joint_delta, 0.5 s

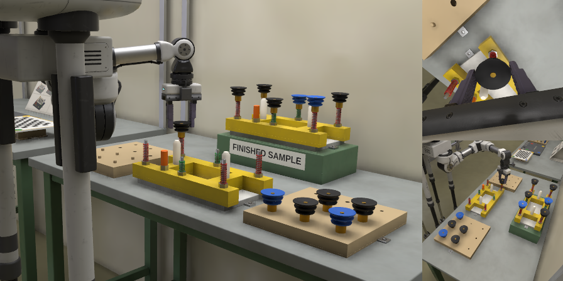R joints -76 102 79 105 75 97 82, 682 172 125, 0 0 -100, 92 -40 0, 57. Torso joints 617. Base. Camera -397 -976 407, 71 67 -21, 69 -72 2

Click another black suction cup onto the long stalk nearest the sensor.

R502513484491484514501517 B500500500
